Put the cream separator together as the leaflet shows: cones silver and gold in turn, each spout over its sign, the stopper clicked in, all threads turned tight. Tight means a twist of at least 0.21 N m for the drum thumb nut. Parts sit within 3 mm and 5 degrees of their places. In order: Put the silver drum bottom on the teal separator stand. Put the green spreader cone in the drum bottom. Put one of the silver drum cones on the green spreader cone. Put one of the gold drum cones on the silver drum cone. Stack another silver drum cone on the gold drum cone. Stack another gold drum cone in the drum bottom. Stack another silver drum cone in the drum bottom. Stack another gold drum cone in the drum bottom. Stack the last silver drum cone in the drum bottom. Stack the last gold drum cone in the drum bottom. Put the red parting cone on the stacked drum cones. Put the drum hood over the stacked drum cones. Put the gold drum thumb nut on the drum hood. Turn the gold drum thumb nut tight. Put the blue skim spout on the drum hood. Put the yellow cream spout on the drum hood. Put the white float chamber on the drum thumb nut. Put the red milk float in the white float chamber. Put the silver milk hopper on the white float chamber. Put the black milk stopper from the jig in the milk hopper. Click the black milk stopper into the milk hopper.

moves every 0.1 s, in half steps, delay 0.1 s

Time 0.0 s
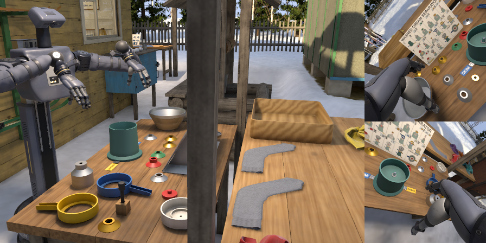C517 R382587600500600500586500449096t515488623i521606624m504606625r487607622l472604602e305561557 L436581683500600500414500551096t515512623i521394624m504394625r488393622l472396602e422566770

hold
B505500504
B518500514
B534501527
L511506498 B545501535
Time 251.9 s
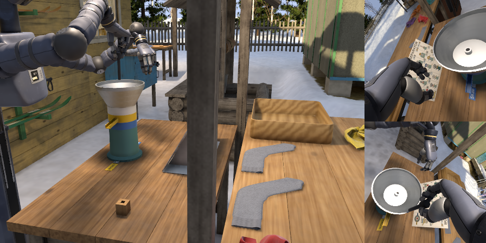C517 R431530592500600500551500586014t514533624i524561625m506563625r490542556l478542551e418512496 L453557647505600503452500588034t515478624i523428626m506429625r490460566l479460559e383555692

R486492595
R488516584
R491550559
R495578533
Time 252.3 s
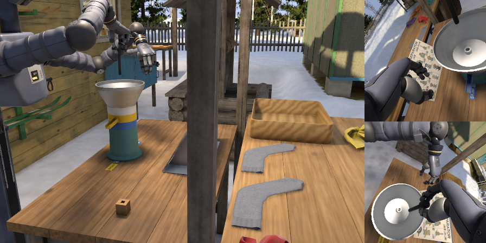C517 R428536611500600500551500586014t514533624i524560625m507563625r490543556l478542551e420511512 L453557647505600503452500588034t515478624i523428626m506429625r490460566l479460559e383555692

R498594511
R500594500e507542490
R499576497e505536486
R498552499
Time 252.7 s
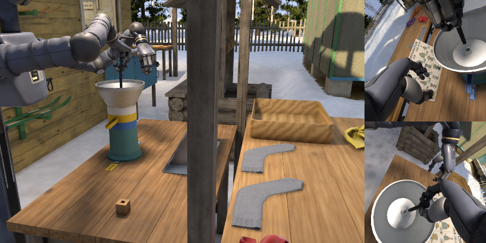C517 R428552611500600501551500586014t514533624i524560625m507563625r490543556l478542551e422521511 L453557647505600503452500588034t515478624i523428626m506429625r490460566l479460559e383555692

R497526501
hold
hold
hold
Rt503515496
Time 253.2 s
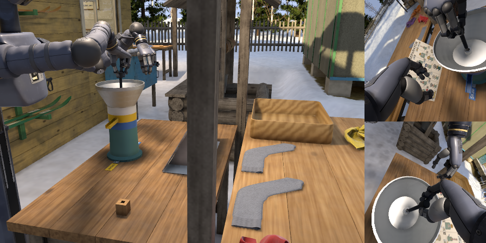C517 R428556611500600501551499586014t514533624i524560625m507563625r490543556l478542551e422523511 L453557647505600503452500588034t515478624i523428626m506429625r490460566l479460559e383555692

R500500500
R500504500
R498510499
R497512498
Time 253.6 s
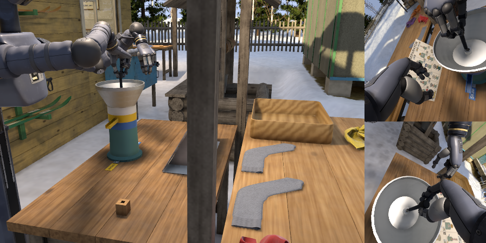C517 R428557611500600501551500586014t515532624i524560625m507562625r490543556l478542551e422523511 L453557647505600503452500588034t515478624i523428626m506429625r490460566l479460559e383555692

R497510501
R497510501
R498512499
R500512500
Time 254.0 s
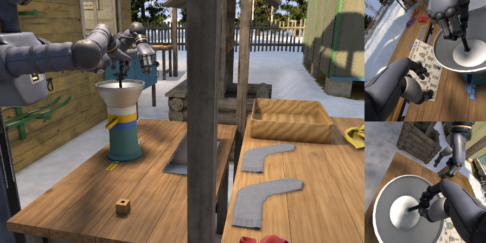C517 R427560611500600501551499586014t515532624i524560625m507562625r490543556l478542551e422525510 L453557647505600503452500588034t515478624i523428626m506429625r490460566l479460559e383555692

R500512500
R500510500
R500510500
R500512500
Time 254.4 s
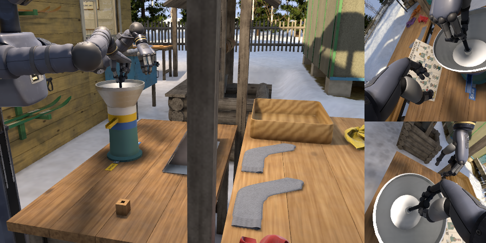C517 R428562611500600501551499586014t515532624i524560625m507562625r490543556l478542551e422526510 L453557647505600503452500588034t515478624i523428626m506429625r490460566l479460559e383555692

R500512500
R499510497
R499510497
R500508500
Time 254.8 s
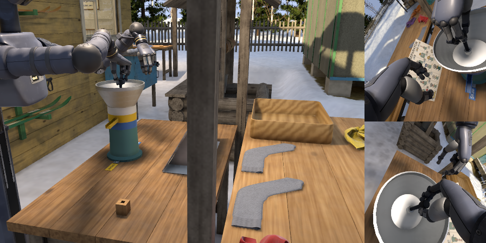C517 R428564611500600501551499586014t515532624i524560625m507562625r490543556l478542551e422528510 L453557647505600503452500588034t515478624i523428626m506429625r490460566l479460559e383555692

hold
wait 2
R501506498t503520493i498490496m499491496
R501508498t504526490i497487495m499488495
R500512500t504527489i497486494
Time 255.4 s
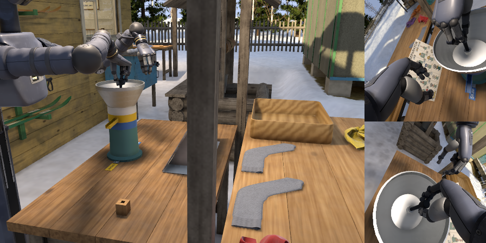C517 R428564611500600501551499586013t515533624i524560625m507562624r490543556l478542551e422528510 L453557647505600503452500588034t515478624i523428626m506429625r490460566l479460559e383555692

R500514500
R501516498m499488495
R501518498
hold
hold
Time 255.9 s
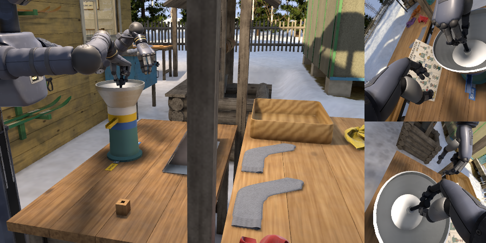C517 R427565612501600502551498586013t515534624i523560625m506562624r490543556l478542551e422528510 L452557647505600503452500588034t515478624i523428626m506429625r490460566l479460559e383555692

R501520498
R501522498
Rt503527489i498487495
R501524498
R503526499
R503528499
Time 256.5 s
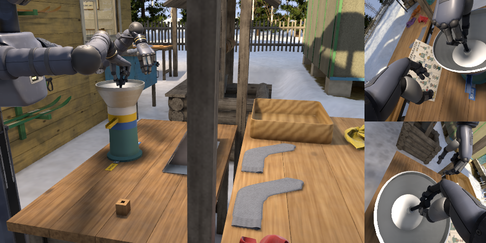C517 R427565612501600502551498586013t515534624i523560625m506562624r490543556l478542551e422529510 L452557647505600503452500588034t515478624i523428626m506429625r490460566l479460559e383555692

hold
R502528497
hold
hold
R503520499
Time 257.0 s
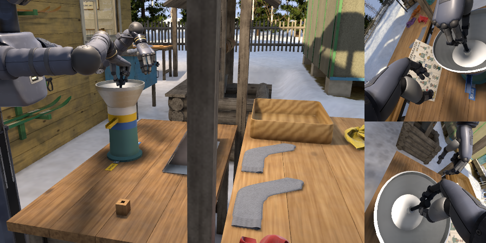C517 R427565611501600502551498586013t515534624i524560625m506563624r490543556l478542551e422529510 L452557647505600503452500588034t515478624i523428626m506429625r490460566l479460559e383555692

R503512499
R503506499
R501502498t502520493i498490497m500491497
R501500498t501507498i499497499m500497499
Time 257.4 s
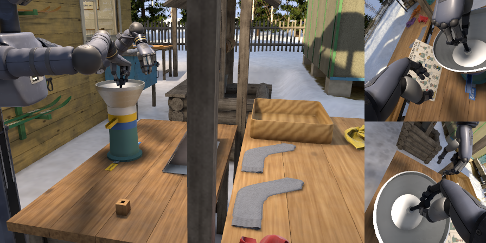C517 R428564612500600501551499586013t515534624i524561625m506563625r490543556l478542551e422528510 L453557647505600503452500588034t515478624i523428626m506429625r490460566l479460559e383555692

R499502497500500500500t500499500i500501500m500501500
Rt500498500i500502500m500502500
R500502500t500497500i500503500m500503500
Rt500496500i500504500m500504500
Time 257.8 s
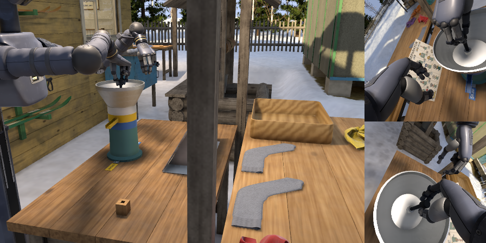C517 R427564611500600501551499586018t514531624i524563625m506565625r490543556l478542551e422528510 L453557647505600503452500588034t515478624i523428626m506429625r490460566l479460559e383555692

Rt500492500i500507500m500507500r500498504l500499504
Rm500504500r500499503l500499503
Rr500498507l501498506
Rr500499504l500500503
